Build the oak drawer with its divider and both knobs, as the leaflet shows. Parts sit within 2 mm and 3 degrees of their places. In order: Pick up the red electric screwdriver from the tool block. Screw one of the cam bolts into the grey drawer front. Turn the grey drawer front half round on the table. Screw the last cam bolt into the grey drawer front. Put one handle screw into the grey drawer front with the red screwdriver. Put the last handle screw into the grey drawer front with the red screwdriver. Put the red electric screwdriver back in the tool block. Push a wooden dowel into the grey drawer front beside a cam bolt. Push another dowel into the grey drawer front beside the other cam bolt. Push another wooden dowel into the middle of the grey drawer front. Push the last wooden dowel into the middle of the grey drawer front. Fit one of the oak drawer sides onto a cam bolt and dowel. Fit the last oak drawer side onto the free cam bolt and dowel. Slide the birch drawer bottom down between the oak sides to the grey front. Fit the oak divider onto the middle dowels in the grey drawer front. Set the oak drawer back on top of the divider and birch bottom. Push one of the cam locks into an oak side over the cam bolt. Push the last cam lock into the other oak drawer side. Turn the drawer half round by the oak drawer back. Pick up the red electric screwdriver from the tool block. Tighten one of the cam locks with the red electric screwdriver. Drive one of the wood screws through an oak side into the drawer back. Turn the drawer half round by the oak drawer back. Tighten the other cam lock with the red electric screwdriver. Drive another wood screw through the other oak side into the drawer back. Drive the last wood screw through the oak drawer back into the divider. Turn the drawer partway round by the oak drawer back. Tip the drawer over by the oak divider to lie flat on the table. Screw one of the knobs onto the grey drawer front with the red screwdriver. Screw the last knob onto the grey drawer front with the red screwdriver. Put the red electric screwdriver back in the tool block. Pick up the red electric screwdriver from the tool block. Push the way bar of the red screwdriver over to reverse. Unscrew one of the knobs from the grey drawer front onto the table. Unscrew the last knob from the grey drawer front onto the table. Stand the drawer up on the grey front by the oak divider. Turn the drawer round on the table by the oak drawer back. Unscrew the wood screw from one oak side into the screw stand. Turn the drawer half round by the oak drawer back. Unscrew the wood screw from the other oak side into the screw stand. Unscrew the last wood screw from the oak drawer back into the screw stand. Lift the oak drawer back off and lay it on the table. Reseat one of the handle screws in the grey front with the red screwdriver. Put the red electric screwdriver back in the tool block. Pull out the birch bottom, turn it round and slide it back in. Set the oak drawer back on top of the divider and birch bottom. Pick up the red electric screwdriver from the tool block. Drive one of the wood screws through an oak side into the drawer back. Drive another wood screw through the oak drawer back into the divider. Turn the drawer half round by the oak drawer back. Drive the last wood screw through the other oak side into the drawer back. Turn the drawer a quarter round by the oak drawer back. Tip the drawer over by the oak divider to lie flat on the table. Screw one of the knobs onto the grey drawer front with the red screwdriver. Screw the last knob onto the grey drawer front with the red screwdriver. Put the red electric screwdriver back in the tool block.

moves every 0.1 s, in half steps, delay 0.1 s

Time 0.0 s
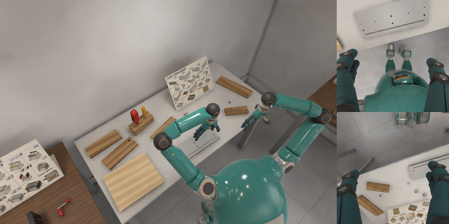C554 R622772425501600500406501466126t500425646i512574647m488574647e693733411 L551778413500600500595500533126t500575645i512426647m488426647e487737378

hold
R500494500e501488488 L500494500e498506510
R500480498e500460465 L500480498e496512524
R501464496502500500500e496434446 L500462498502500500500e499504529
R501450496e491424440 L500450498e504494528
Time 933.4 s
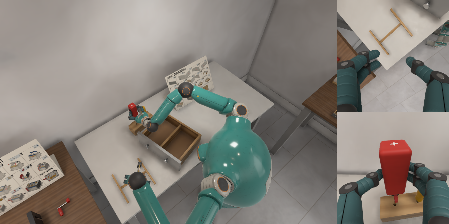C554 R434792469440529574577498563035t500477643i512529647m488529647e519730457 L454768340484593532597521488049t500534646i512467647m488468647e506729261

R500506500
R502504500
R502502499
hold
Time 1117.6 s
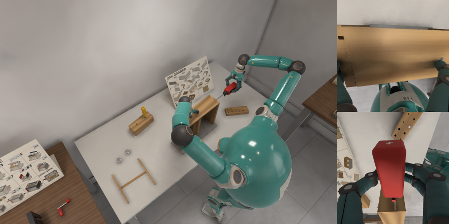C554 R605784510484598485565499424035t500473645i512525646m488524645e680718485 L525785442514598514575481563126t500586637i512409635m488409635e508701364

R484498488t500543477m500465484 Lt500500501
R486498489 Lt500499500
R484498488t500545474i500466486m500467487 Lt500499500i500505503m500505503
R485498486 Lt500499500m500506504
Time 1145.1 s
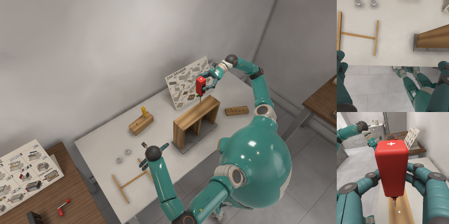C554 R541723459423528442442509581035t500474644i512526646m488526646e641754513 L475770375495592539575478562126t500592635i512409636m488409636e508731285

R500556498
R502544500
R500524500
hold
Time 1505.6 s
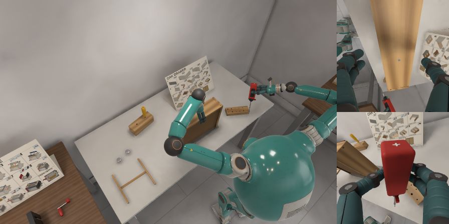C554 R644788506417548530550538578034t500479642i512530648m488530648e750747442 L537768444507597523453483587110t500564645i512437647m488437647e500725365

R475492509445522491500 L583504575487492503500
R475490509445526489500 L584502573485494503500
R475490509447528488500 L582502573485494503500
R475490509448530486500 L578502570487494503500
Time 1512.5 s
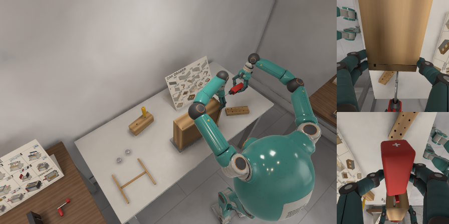C554 R616784512473594480560501420034t500479642i512530648m488530648e689746478 L574782477500600500445500583088t500553646i512448647m488448646e531725415

R498498500
R495498497
R493496494
R492496492
R491498494
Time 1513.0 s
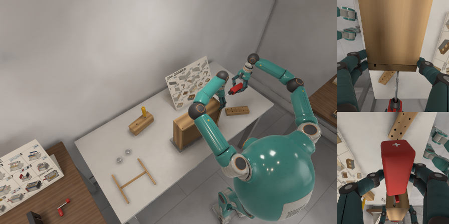C554 R615784511473594480560501420034t500479642i512530648m488530648e688746478 L574782477500600500445500583088t500553646i512448647m488448646e531725415

R491498494
R491498494
R490498491
R492498492
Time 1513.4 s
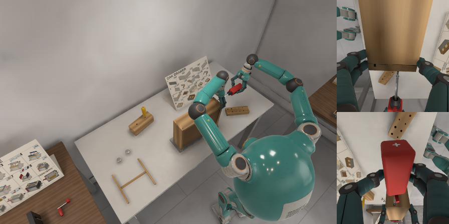C554 R613784510473594480560501420034t500479642i512530648m488530648e688746478 L574782477500600500445500583088t500553646i512448647m488448646e531725415

R491498494
R491496494
R500498500
hold
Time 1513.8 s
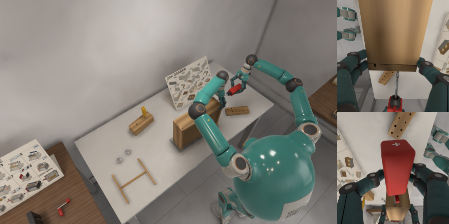C554 R612784509473594481560501420034t500479642i512530648m488530648e687745478 L573782477500600500445500583088t500553646i512448647m488448646e531725415

hold
hold
hold
hold
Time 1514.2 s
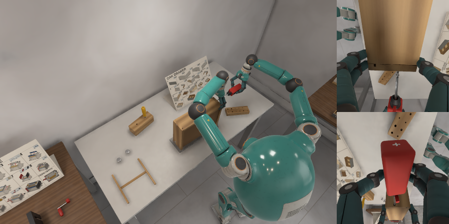C554 R612784509473594480561501420034t500479642i512530648m488530648e687746478 L573782477500600500445500583088t500553646i512448647m488448646e531725415

hold
R495496497
R491496494
R488496491
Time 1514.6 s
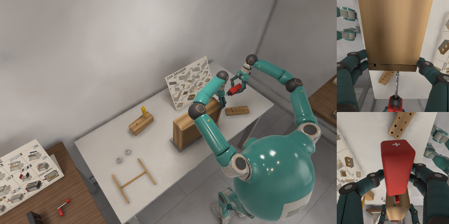C554 R612784509473594480560501420034t500479642i512530648m488530648e687746478 L573782477500600500445500583088t500553646i512448647m488448646e531725415

R488498489
R486496489t500538476
hold
R486496489 L504500501
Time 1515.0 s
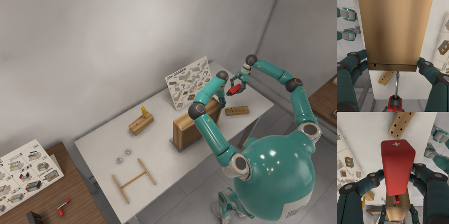C554 R612784509473594481560501420034t500479642i512530648m488530648e687745478 L573782477500600500445500583088t500553646i512448647m488448646e531725415

R486498489
R486498489
R484496488
hold
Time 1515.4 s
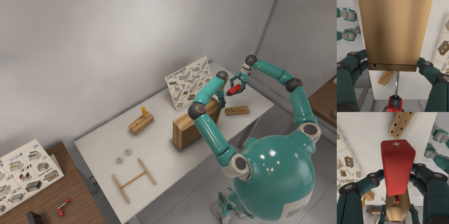C554 R611784508473594481560501420034t500479642i512530648m488530648e687745478 L573782476500600499445500583088t500553646i512448647m488448646e531725415

hold
R484496488
hold
hold
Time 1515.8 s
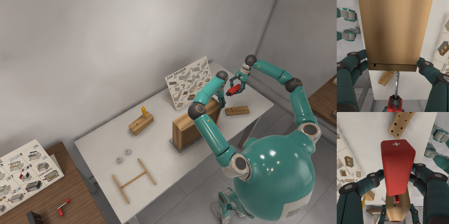C554 R611784508473594481560501420034t500479642i512530648m488530648e686745478 L573782476499600499444500583088t500553646i512448647m488448646e531725415

R484498488
hold
R484496488
hold
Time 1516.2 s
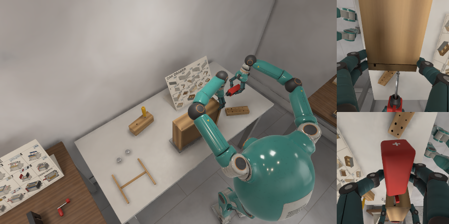C554 R610784508473594481560501420034t500479642i512530648m488530648e686745478 L572782476499600499444500583088t500553646i512448647m488448646e531725415

hold
R486496489
hold
hold
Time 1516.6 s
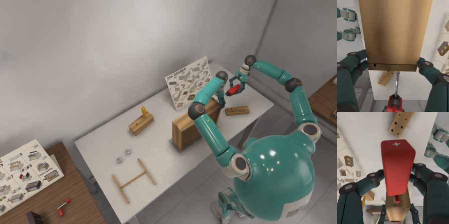C554 R610784508473594481560501420034t500479642i512530648m488530648e686745478 L572782476499600499444500583088t500553646i512448647m488448646e531725415

hold
R486498489
R484498488
hold
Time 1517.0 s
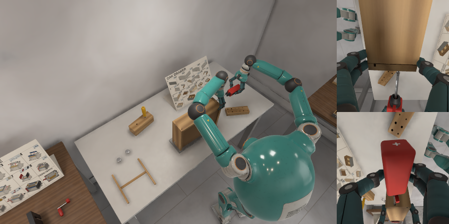C554 R610784508473594481560501420034t500479642i512530648m488530648e686745478 L572782476499600499444500583088t500553646i512448647m488448646e531725415

R484496488
hold
R485496486
hold
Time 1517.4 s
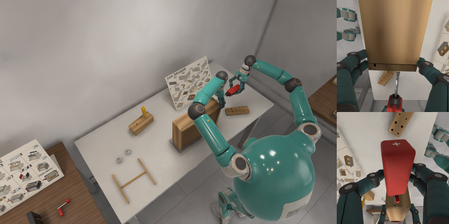C554 R609784507473594481560501420034t500479642i512530648m488530648e685745478 L572782476499600499444500583088t500553646i512448647m488448646e530725415

Rt500537479i500459482m500459481
R484496488
hold
hold
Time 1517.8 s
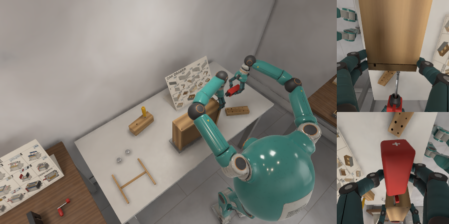C554 R609784507473594481560501420034t500479642i512530648m488530648e685745478 L572782476499600499444500583088t500553646i512448647m488448646e530725414

hold
R484496488
R483496486
R481496485
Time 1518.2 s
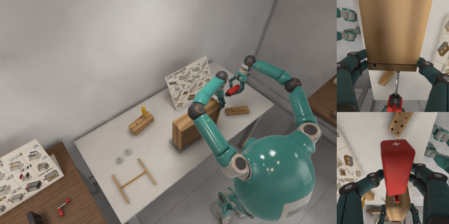C554 R609784507473594481560501420034t500478642i512530648m488530648e685745478 L572782476499600499444500583088t500553646i512448647m488448646e530725414

R481496485
hold
R481496485
R481496485
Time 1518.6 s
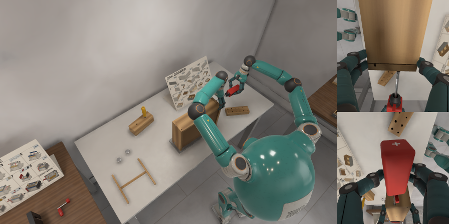C554 R608784507473595482560501420034t500479642i512530648m488530648e685745478 L572782476499600499444500583088t500553646i512448647m488448646e530725414

R481496485
R481496485
R481496485
hold
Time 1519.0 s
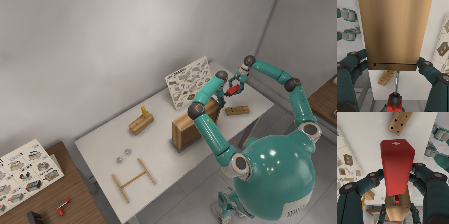C554 R608784506473595482560501420034t500479642i512530648m488530648e685745478 L572782476499600499444500583088t500553646i512448647m488448646e530725414

R481496485
R481496485
R481496485
hold
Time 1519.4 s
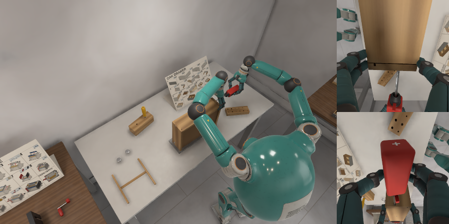C554 R608784506473595482560501420034t500479642i512530648m488530648e685745478 L572782476499600499444500583088t500553646i512448647m488448646e530725414

R481496485
hold
R481496483
hold
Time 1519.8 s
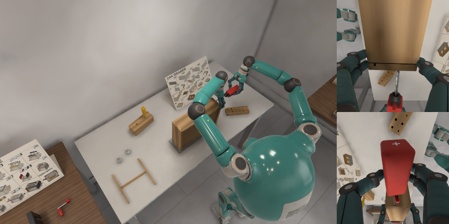C554 R607784506473595482560501420034t500479642i512530648m488530648e684745478 L572782476499600499444500583088t500553646i512448647m488448646e530725414

hold
R481496485
hold
hold
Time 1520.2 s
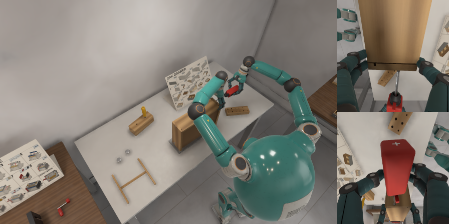C554 R607784506473595482560501420034t500479642i512530648m488530648e684745478 L572782476499600499444500583088t500553646i512448647m488448646e530725414

hold
hold
R483496486
R481496485
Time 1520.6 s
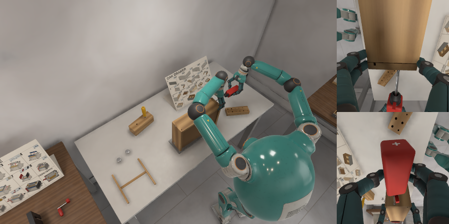C554 R607784505473595482560502420034t500479642i512530648m488530648e684745478 L572782476499600499444500583088t500553646i512448647m488448646e530725414

hold
hold
R481496483
hold
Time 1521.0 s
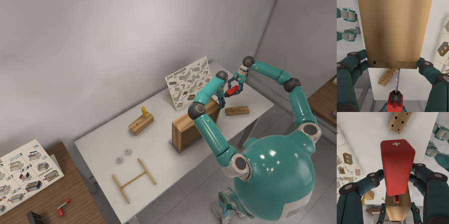C554 R606784505473594482560502420034t500479642i512530648m488530648e684745478 L572782476499600499444500583087t500553646i512448647m488448646e530725415

hold
hold
hold
hold
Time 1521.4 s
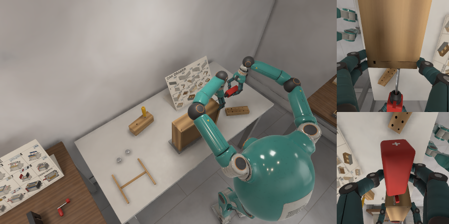C554 R606784505473595482560502420034t500479642i512530648m488530648e684745478 L572782476499600499444500583087t500553646i512448647m488448646e530725414

hold
hold
hold
hold
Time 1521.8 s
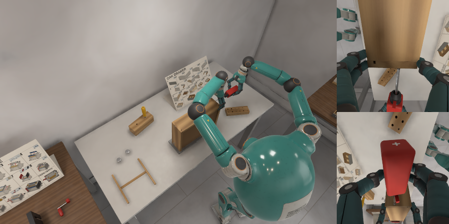C554 R606784505473594482560502420034t500479642i512530648m488530648e684745478 L572782476499600499444500583087t500553646i512448647m488448646e530725414

hold
R488496489
R490496491
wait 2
R492496492
R496496493
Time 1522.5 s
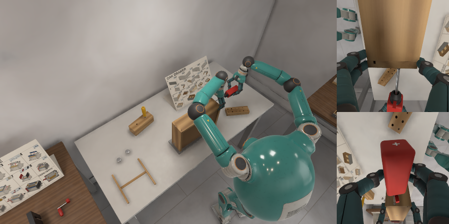C554 R606784505473594482560502420034t500479642i512530648m488530648e684745478 L572782476499600499444500583087t500553646i512448647m488448646e530725415

R497496495
R497498495
hold
hold
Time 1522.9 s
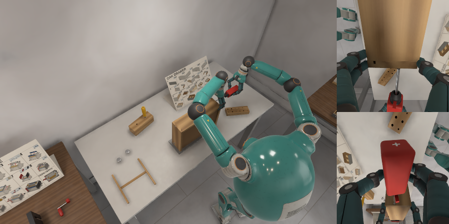C554 R606784505473594481560502420034t500478642i512530648m488530648e684745478 L572782476500600499444500583087t500553646i512448647m488448646e531725415

hold
Lt500470497i500525499m500525499
Lt500497500i500502500m500502500
Lt500501500i500499500m500499500
Lt500502500i500497500m500497500
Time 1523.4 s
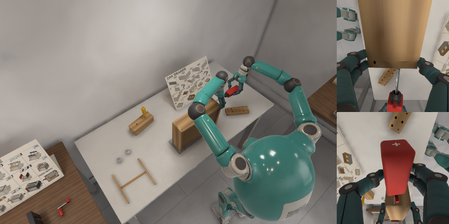C554 R606784505473594481560501420034t500478642i512530648m488530648e684745478 L573782476500600499444501583089t500554645i512447647m488448646e531725415

Lt500502500i500497500m500497500
Lt500507500i500493500m500493500
Lt500508500m500495500
Lt500505500i500497500
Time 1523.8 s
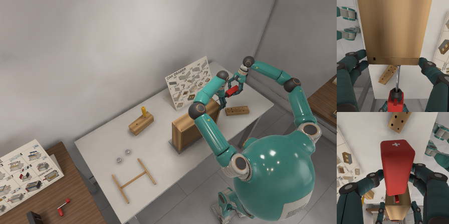C554 R606784505472594481560501420034t500478642i512530648m488530648e684745478 L574782477500600500445500583095t500557645i512444647m488445646e531725415

R497498497 Lt500501500m500499500
Lt500498500
L498494500t500503500i500496500m500495500
L498484500t500503500
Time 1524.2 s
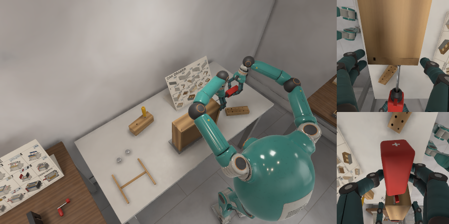C554 R606784505472594481560501420034t500478642i512530648m488530648e684745478 L574782477500600500445500583104t500562645i512440647m488440647e531725415

L500468498
L500446498m500499500
L500438500
L500452500
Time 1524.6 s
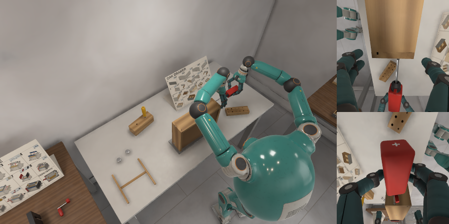C554 R606784505472594481560501420034t500478642i512530648m488530648e684745478 L574773477500600500445500583112t500565645i512436647m488436647e532723414

L499474498
L499490498
hold
hold
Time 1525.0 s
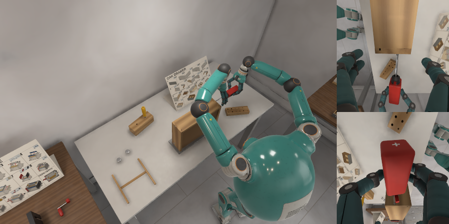C554 R606784505472594481560501420034t500478642i512530648m488530648e684745478 L574768477500600500445500583112t500565645i512436647m488436647e534720414

Lt500502500i500498500m500498500
L500500500t500511497i500489497m500489497
Lt500524490i500475491m500475491
Lt500531483i500468485m500468485
Lt500526483i500472484m500472484
hold
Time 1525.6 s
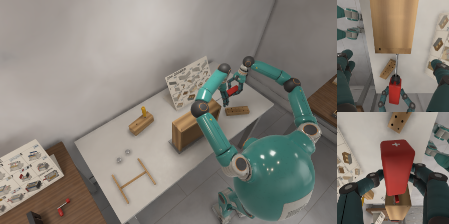C554 R606784505472594481560501420034t500478642i512530648m488530648e684745478 L574768477500600500445500583126t500587637i512414640m488414639e534720414

hold
hold
Lm500499499
L493496494500504500500t500495505i500506504m500506504
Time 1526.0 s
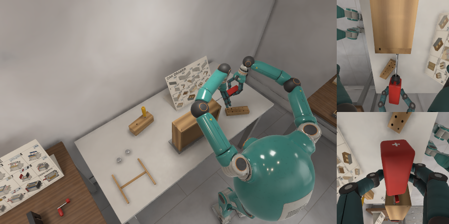C554 R606784505472594481560501420034t500478642i512530648m488530648e684745478 L574768477500600500445500583126t500602626i512398629m488399629e534720414

L482490488502514500500
L464480477502528499500t500495504i500506503m500506503
L445470464502544499500t500494505i500505503m500505503
L428464454504554499500t500495504i500505503m500505502
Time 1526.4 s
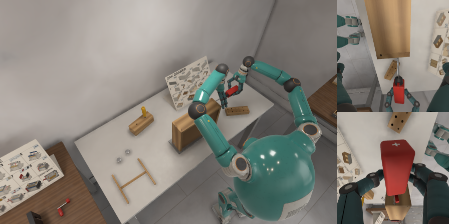C554 R606784505472594481560501420034t500478642i512530648m488530648e684745478 L568765474500600501458499591126t500597630i512405633m488405633e530719411

L421466451506560499500t500492506i500506504m500506504
L421476451504560499500t500498501i500502501m500502501
L420488448504562499500t500492505i500506503m500507504
L420498448504564499500t500502499i500499499m500499499
